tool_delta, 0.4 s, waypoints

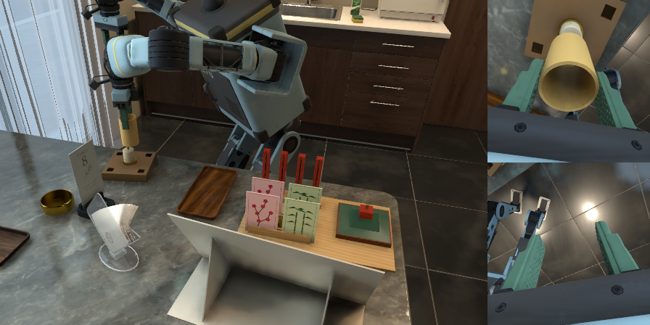R -442 431 1410, 0 100 0, -87 0 50, 56. L -363 593 1177, 0 100 -1, -6 1 100, 54. Base. Camera 783, 1 53 85, 100 -3 0

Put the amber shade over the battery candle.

R500500500 L511500553501500500490 B500500500
